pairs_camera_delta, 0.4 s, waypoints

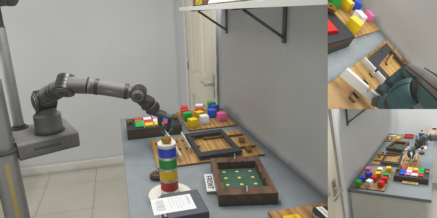R 11 100 1479, 7 96 29, 99 -11 13, 0, tips 12 31 105, 18 42 105, 3 45 105. Base. Camera 1493, -7 -96 -28

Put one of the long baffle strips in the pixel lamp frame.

position x=-7 y=-97 z=-27 rotation rx=+0.0 ry=-0.1 rz=+0.0 grip=-1 thumb thumb_x=+1 thumb_y=+10 thumb_z=-3 index index_x=-1 index_y=-2 index_z=-2 middle middle_x=+0 middle_y=-2 middle_z=-1 | base forward=+0 left=-2 turn_left=-0.1
